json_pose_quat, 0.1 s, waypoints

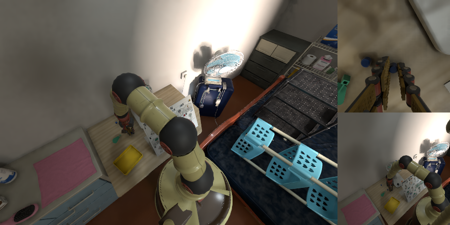R 591 70 23, 0 0 -100, -60 -80 0, 14. Base. Camera 35 146 965, 44 -37 -81, -64 -77 0
{"arm": {"position": [0.591, 0.070, 0.023], "rotation": [0.002, 0.948, -0.318, 0.001], "gripper": 0.014}, "base": [0.000, 0.000, 0.000]}

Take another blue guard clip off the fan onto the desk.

{"arm": {"position": [0.591, 0.070, 0.021], "rotation": [0.002, 0.948, -0.318, 0.002], "gripper": 0.026}}
